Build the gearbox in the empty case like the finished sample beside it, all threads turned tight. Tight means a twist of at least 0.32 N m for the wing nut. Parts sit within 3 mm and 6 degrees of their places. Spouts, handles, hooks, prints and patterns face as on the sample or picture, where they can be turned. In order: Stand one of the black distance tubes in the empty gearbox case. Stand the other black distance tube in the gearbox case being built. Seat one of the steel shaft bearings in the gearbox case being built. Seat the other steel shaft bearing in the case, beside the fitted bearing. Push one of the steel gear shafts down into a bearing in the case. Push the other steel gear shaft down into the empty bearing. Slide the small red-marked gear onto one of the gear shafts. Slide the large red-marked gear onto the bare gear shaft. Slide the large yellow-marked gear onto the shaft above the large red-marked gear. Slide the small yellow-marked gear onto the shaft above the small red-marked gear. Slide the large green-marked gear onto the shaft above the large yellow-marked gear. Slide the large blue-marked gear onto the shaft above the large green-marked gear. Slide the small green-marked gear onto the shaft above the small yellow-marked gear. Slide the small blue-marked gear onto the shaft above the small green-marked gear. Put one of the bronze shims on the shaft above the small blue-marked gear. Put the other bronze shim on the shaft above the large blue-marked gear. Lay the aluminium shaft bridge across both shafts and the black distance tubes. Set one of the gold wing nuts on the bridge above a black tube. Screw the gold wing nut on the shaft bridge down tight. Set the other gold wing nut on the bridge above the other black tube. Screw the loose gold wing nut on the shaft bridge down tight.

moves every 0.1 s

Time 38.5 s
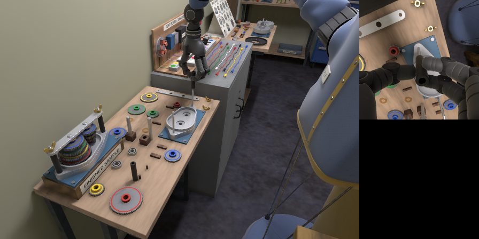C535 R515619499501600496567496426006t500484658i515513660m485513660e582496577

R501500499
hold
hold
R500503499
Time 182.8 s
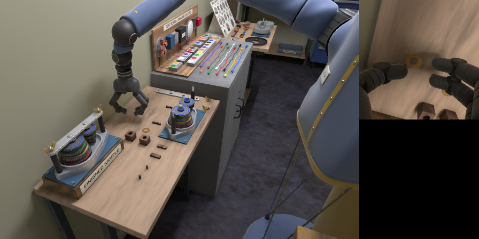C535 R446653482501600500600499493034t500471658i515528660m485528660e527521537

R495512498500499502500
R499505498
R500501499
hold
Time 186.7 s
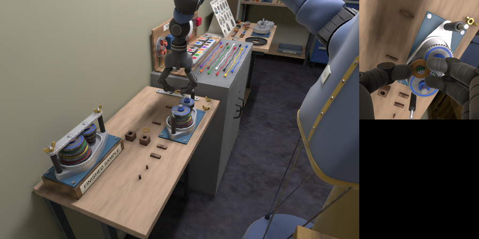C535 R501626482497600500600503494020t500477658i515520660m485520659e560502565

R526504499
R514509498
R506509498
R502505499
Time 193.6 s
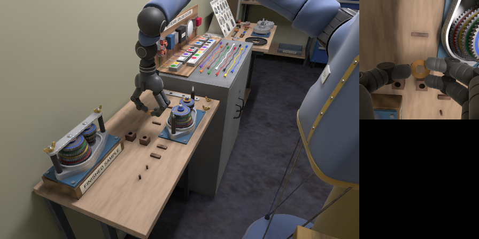C535 R471639463499600500592501461020t500477659i515519660m485519660e535510543

R544467502
R548476502500500500500
R548485503e523490520
R542495503
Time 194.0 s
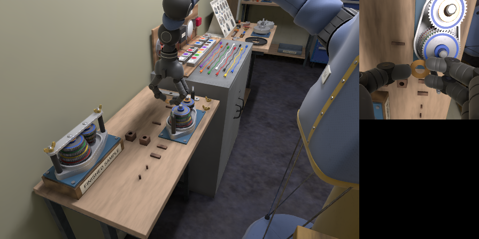C535 R492627465497600500592503461020t500477659i515519660m485519660e546503551

R532502501
R518508499501500499500
R507509499
R503506499
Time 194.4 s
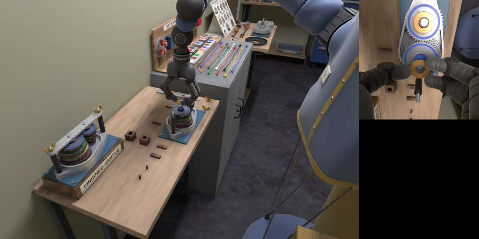C535 R501629466497600501592503461020t500477659i515519660m485519660e548504554

R502501499
hold
hold
R501501499500500501500
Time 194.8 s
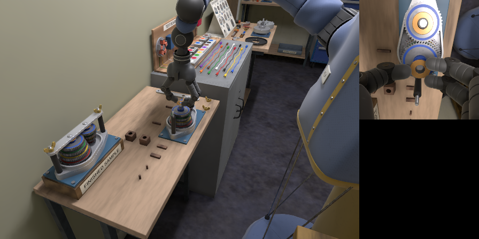C535 R501630466498600501592502461020t500477659i515519660m485519660e548504554

R500505499
R501508499500500501500
R501509499
R501509499
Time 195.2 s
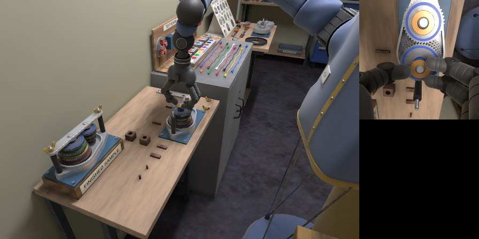C535 R501632466497600501592503461020t500477659i515519660m485519660e547506555

R500508499i500499500m500499500
Rt500501500
R501498499t500499500i500501500m500501500
Rt500497500i500502500m500502500
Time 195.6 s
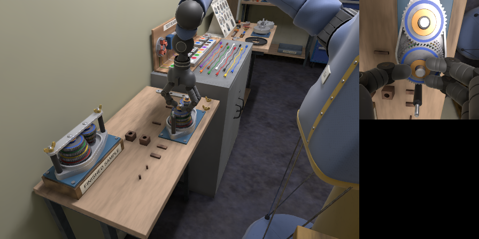C535 R501635466497600501592503461020t500477659i515519660m485520660e546508555

Rt500496500i500504500m500504500
Rt500493500i500508500m500507500
Rt500495500i500508500m500507500
hold
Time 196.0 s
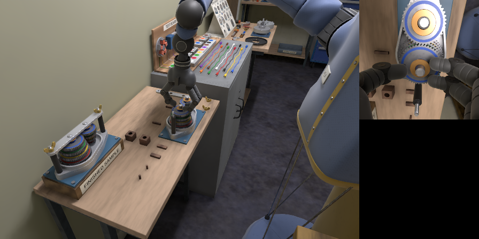C535 R501635466497600501592503461033t500470659i515526660m485526660e546508555

hold
R501494499
R501488499t500501500e505493502
R501481499500501500500e508489502
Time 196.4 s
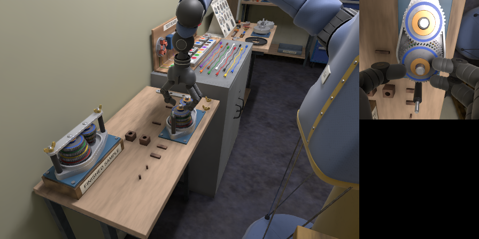C535 R501634466497600501592503461037t500469659i515529660m485528660e547506555

R501477501500502500500e511489504
R500480509500506500500
R499486516500511500500i500499500
R499492522500515500500
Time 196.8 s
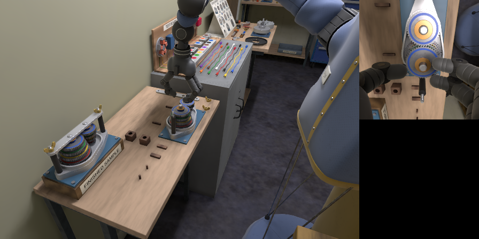C535 R501625470496600501588503452036t500470659i515529660m485528660e552502558

R499496525500517500500
R499499527500518499500e515506518
R499501527500519499500e514507517
R499503527500519500500e514509518
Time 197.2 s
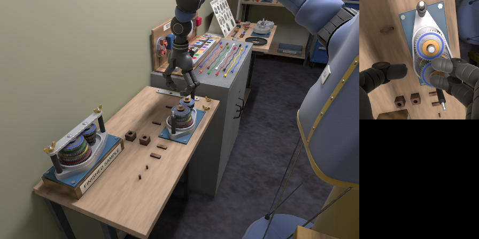C535 R500625482498600501572502431035t500470659i515528660m485528660e559504565

R500504527500518500500
R500505528501518500500
R500506528501519500500
R500507527500519500500
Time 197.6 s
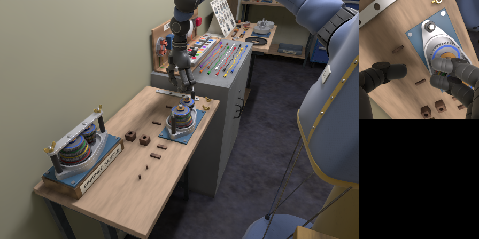C535 R500628494498600501550502414035t500470659i515528660m485528660e565509573

R500507526500518500500e514511515
R499508527500518500500e514511514
R499509527500518500500e513513514
R500510527500519500500e513514515
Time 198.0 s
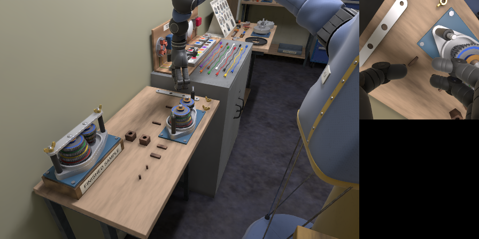C535 R499632506499600501525501403035t500470659i515528660m485528660e571514579

R500511527500519500500e513514514
R499512528500518500500
R499513527500518500500
R499514528500519500500
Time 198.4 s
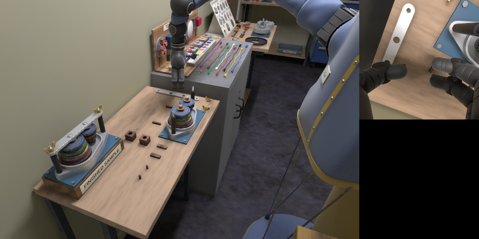C535 R499638518500600500497500400035t500470659i515528660m485528660e576519585

R500516527500518500500
R500520527500518500500e510516511
R499523526501518501500
R499525521501514501500
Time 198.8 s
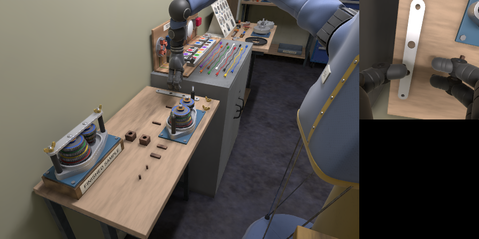C535 R498646530500600500470500405035t500470659i515528660m485528660e581526589

R500527515500510500500
R500521507500506500500
R501513502
R501504499
